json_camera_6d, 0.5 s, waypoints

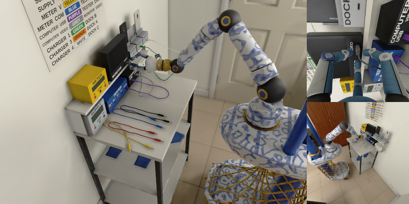R -113 -208 1341, -93 -10 35, -3 98 22, 27, tips 0 -22 146, 18 12 146, -17 10 145. Base. Camera 1749, -4 -74 -67
{"arm": {"position": [-0.113, -0.208, 1.341], "rotation": [0.368, -0.195, 0.909, -0.026, 0.975, 0.219], "gripper": 0.027, "thumb": [0.000, -0.022, 0.146], "index": [0.018, 0.012, 0.146], "middle": [-0.017, 0.010, 0.145]}, "base": [0.000, 0.000, 0.000]}

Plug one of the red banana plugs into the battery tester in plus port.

{"arm": {"position": [-0.054, -0.198, 1.317], "rotation": [0.288, -0.319, 0.903, 0.024, 0.945, 0.326], "gripper": 0.029, "thumb": [0.000, -0.023, 0.146], "index": [0.020, 0.012, 0.146], "middle": [-0.019, 0.011, 0.147]}, "base": [0.000, 0.000, 0.000]}
